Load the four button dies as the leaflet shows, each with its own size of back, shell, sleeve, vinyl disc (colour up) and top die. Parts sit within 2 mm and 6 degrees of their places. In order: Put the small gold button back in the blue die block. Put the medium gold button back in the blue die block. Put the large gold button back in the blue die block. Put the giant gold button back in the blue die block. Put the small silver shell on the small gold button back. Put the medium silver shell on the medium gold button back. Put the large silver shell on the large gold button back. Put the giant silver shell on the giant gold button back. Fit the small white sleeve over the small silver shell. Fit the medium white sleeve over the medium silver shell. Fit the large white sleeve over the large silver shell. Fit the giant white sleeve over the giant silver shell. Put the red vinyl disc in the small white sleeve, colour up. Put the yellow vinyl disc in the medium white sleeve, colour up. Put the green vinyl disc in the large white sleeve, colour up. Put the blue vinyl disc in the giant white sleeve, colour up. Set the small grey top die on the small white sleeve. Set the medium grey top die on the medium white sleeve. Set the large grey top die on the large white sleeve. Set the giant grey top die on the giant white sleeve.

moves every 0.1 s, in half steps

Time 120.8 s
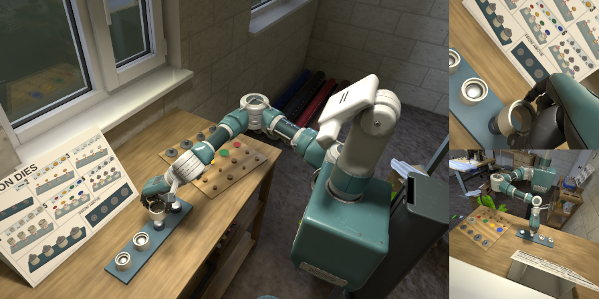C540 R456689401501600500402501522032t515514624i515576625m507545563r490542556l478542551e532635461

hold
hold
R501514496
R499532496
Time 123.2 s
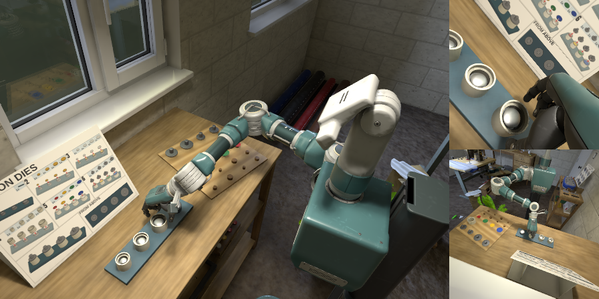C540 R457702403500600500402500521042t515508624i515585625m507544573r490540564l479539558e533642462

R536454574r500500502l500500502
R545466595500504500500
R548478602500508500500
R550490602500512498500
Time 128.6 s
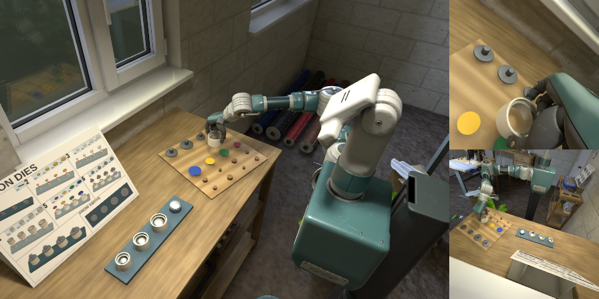C540 R501690496500600501422499562036t515512624i515581625m507544563r490541557l478541552e603634480

R453498388498484500500e453494507
R453498388500484500500
R453500386498482500500
R453498388498482500500
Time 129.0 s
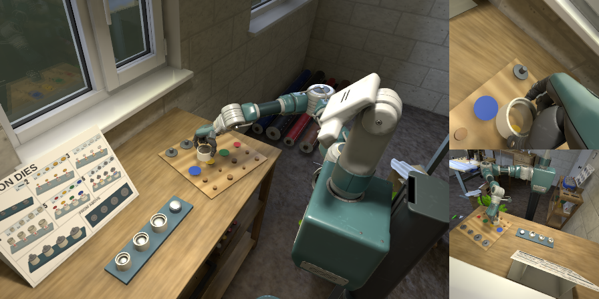C540 R491690474500600500415500553036t515512624i515581625m507545562r490542556l478542551e592633481

R453498388498484500500
R453498388500484500500e422496498
R453500388500484500500
R453498388500484502500
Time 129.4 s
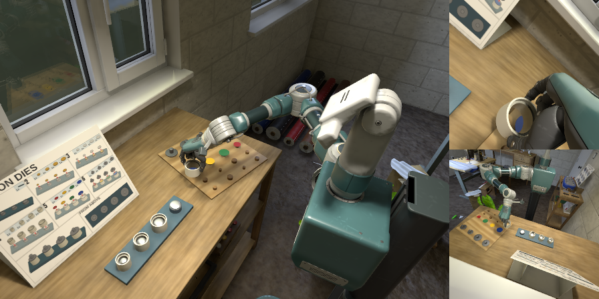C540 R480690449501600500409501541036t515512624i515581625m507545562r490542556l478542551e576633481

R453498388500484502500
R453498388500484500500
R456500393500486500500
R462500409498490500500
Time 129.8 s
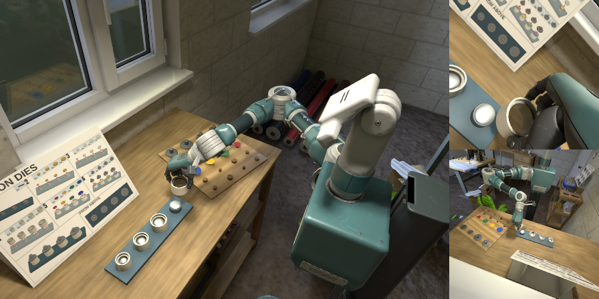C540 R471690430501600500405500532036t515512624i515581625m507545562r490542556l478542551e557634476

R473498432
R485498461500498502500
R495498485
hold
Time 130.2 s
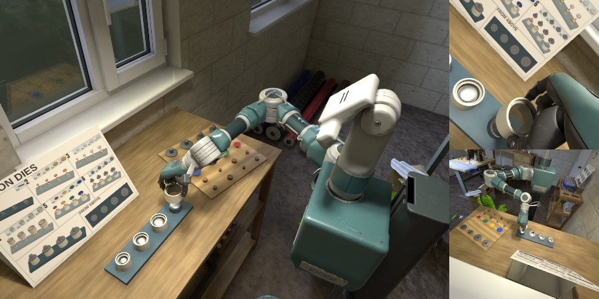C540 R467690421500600500405500530036t515512624i515581625m507545562r490542556l478542551e549635472

hold
R502516499
R505532497
R505546497
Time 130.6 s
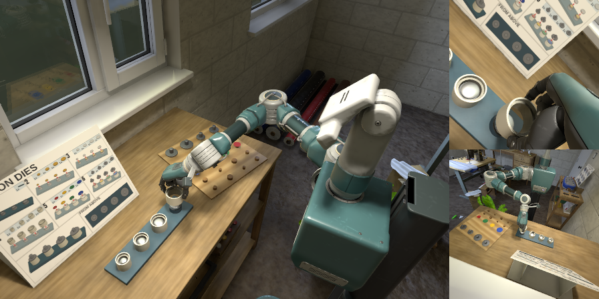C540 R468694421500600500405500530036t515512624i515581625m507545562r490542556l478542551e550636472

R503546497e499518498
R503538497
R500524498
R502520499
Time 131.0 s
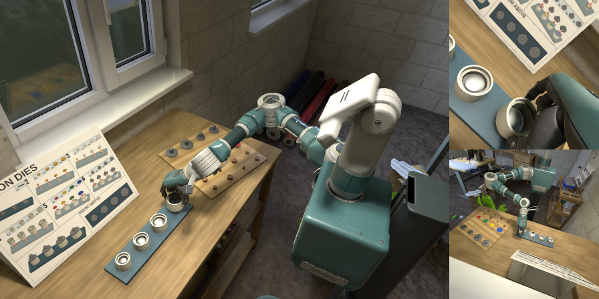C540 R468701421500600500405500530036t515512624i515581625m507545562r490542556l478542551e549640472

R500518498
R500518498
R501518496t500512499i501489499r500501500
R503516497t500504500i501496500
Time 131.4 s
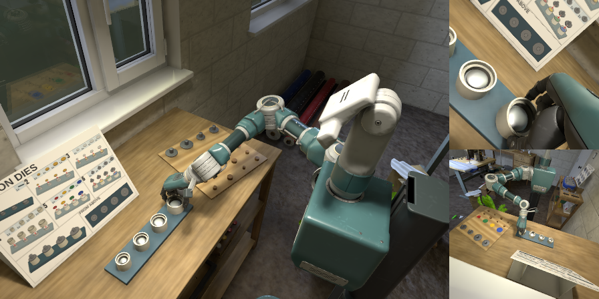C540 R468705421500600500405500530037t515512624i515581625m507545562r490542556l478542551e549642472

R502510499t500499500i500501500r500499500
R500504498i500501500r500499500
Rt500498500i500501500
Rt500498500i500502500
Rt500494500i500506500m500499502r500500501l500499501
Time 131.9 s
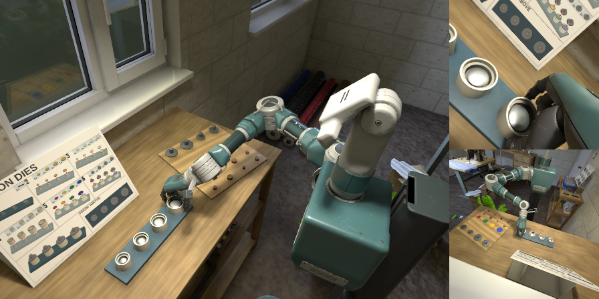C540 R468706421500600500405500530040t515509624i515583625m507545562r490542556l478542551e549643472

R500490498t500495500m500499506r500499504
R500478498t500497500l501498505
R500470498m500500506r500499507l501499503
R500470498m500500506l501499506
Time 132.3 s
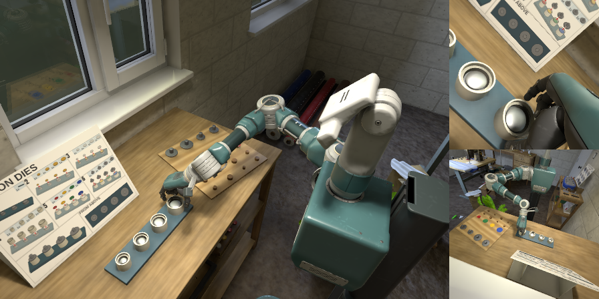C540 R468703421500600500405500530047t515505624i515588625m507544569r490540561l478540555e549641472

R500480498500500498500r500500504
Rm500499503r500500502l500499504
Rr500500502
Rm500500501
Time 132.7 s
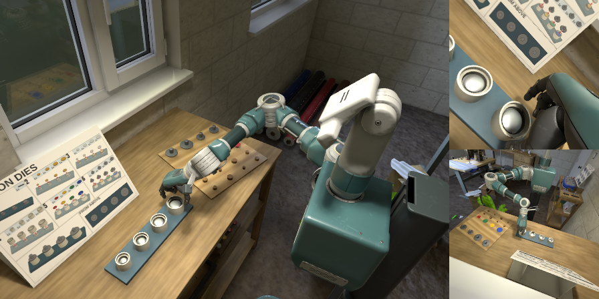C540 R468700421501600500405501530046t515505624i515588625m507543574r490540566l478539559e549639472

R503500497
Rt499499500i500502500
Rt499493500i500508500
Rt500487500i501514499
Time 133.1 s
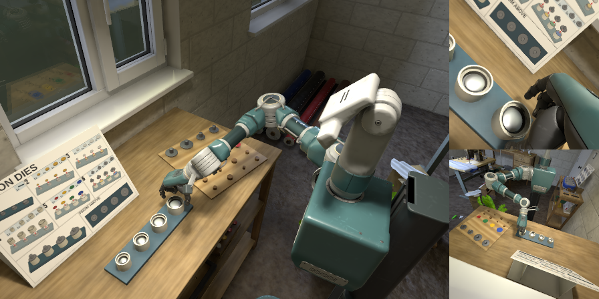C540 R468700421501600500405501530050t515503624i515591625m507544574r490540566l478539559e549640472

Rt500485499i500514498
hold
Ri500504499
hold
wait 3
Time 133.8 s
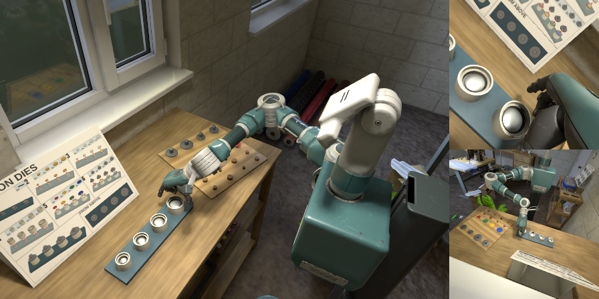C540 R468700421501600500405501530072t515488623i515606623m507544574r490540566l478539559e549640472

R508484510t500502501i500491502
R517470525t500507501i500486502
R535468553500504500500t500511501i500483497
R550480576500506500500t500513501i500488493
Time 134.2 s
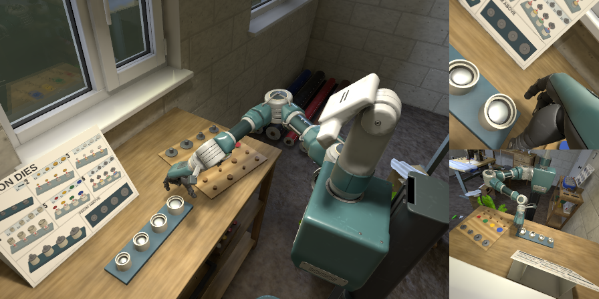C540 R473696428501600500405501532056t515496624i515588624m507544574r490540566l478539559e555637475

R559488590500508500500i500489485
R560494592502510500500i501489486
R560496592502512500500t500501497i501491490
R560498592500512500500t501505493i501497496
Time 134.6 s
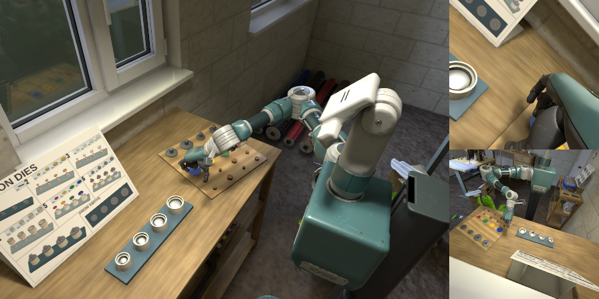C540 R485695448500600500408500538041t515504624i516575608m507544574r490540566l478539559e576636481

R560498592500512500500t500510486i500498499
R560500592500512500500t501511484i500499500
R560500592500514498500t500510488
R560500592502514499500t499499502i500497499
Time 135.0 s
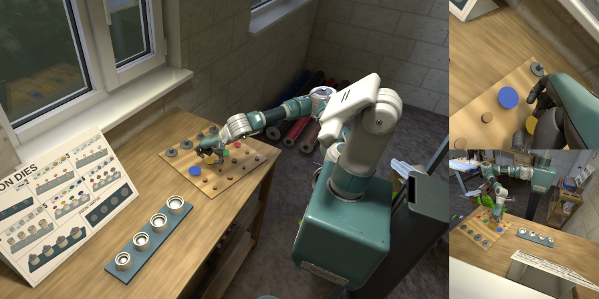C540 R495695465500600499411500545028t516516608i516574608m507544574r490540566l478539559e595635481

R560498592502512500500t499497502i500499500
R562498593500512500500t501502498
R562500595500512500500t500503497i500499500r500500499
R560502592502512500500t501500497i500501500r500501500
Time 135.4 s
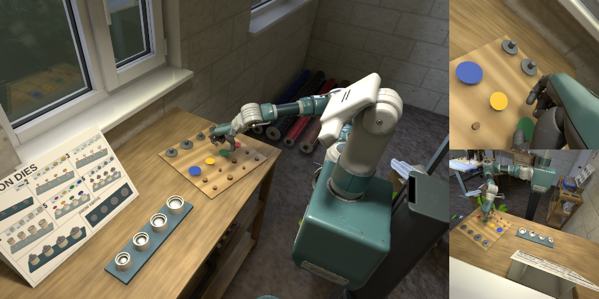C540 R509695487500600500416500554026t516517608i517573607m507544574r490540566l478539559e611634478

R560504592502512500500t500501498r500500501
R561508591500514500500r500500501
R559518590500512500500t500502499
R554528583500510498500t501502499
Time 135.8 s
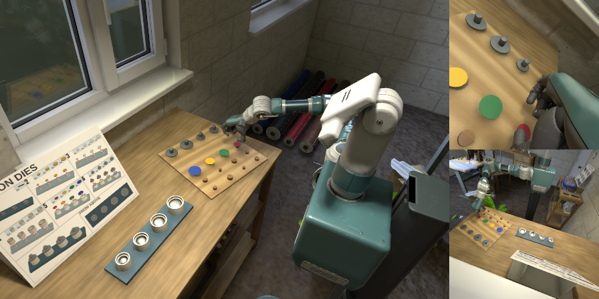C540 R521698506500600500420500561026t516518607i516574607m507544574r490540566l478539560e620633475

R541538561502506499500
R527540535502504500500t500501500
R513526513
hold
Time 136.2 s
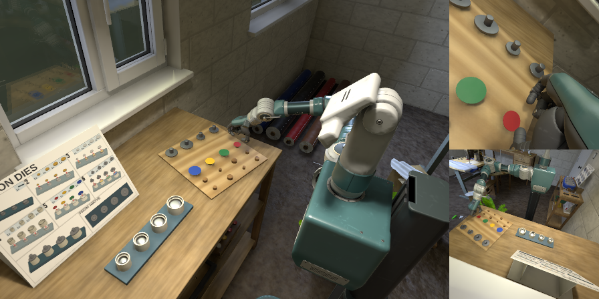C540 R526704513499600500422500563024t516520606i516574607m507544574r490540566l478539560e622633474

hold
hold
hold
R501514496
R501530494
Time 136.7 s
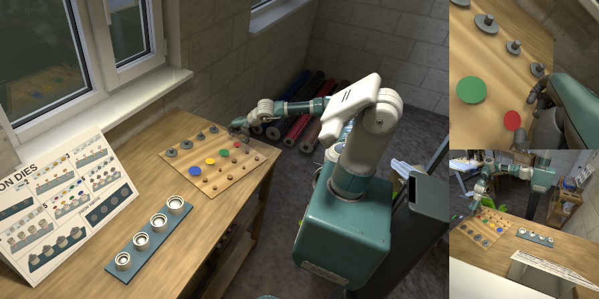C540 R526706513500600500422500563024t516520606i516574607m507544574r490540566l478539560e621633474

R501536494
R501530496500500498500
R499522496
R499516496500500500500
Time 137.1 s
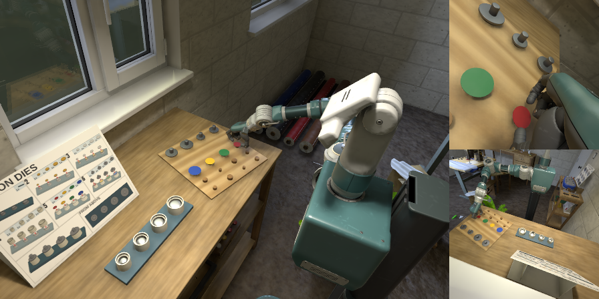C540 R526712512500600500422500563024t516520606i516574607m507544574r490540566l478539560e619634475

R501508496
hold
hold
Rt500502500i500497500
R500500498t501504500i501495500
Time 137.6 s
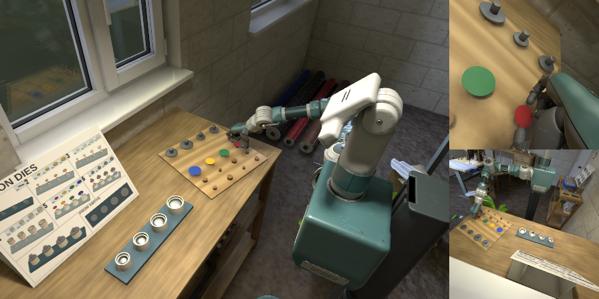C540 R526713512500600500422500563023t516521606i517573607m507544574r490540566l478539560e619634475

hold
Rt501504500i501495500
Ri500495500
Rt500501500
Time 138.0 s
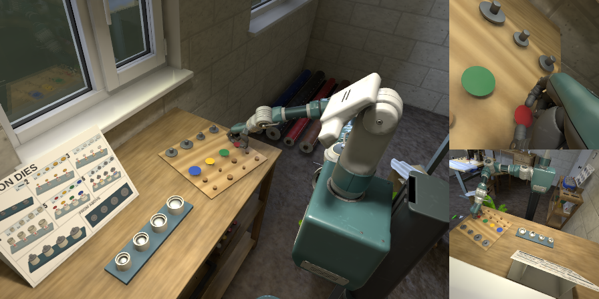C540 R526713512500600500422500563017t517524607i517568608m507544574r490540566l478539560e619635475

Rt500500499i500499499r500500499
Rt500502499i501498499m500500497r500500497l501501498
Ri500498499
Rt500504499i500496499m500500497r500500497l501501497
Rm500500497r500500497
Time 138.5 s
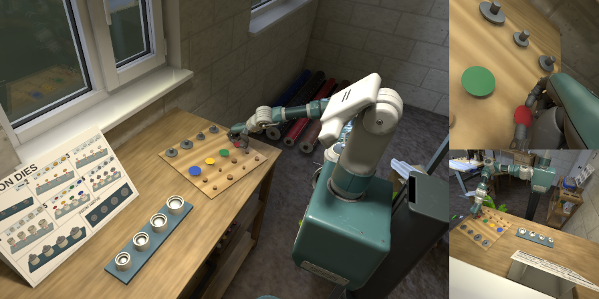C540 R526713512500600500422500563016t517525606i517567607m507544571r490540564l479540557e619635475

Rm500500497r500500497l500500498
Rm500500497r500500497l500500498
Rm500500497r500500497l500500498
hold
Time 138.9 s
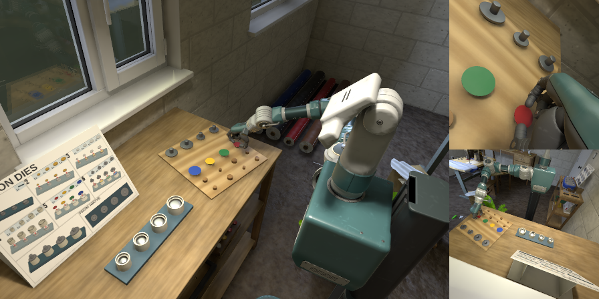C540 R526713512500600500422500563016t517525606i517567608m507544567r490540560l479540554e619635475

Rm500500497r500501498l500501498
hold
hold
R497476493m500501499r500501499
R492452484
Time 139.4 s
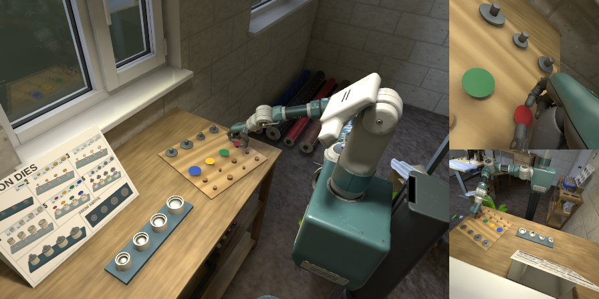C540 R525710512500600500422500563016t517525606i517567608m507544564r490541558l478541553e619634475

R475438457500498500500
R459444431500496500500
R445456411500494500500
R441472404500492500500
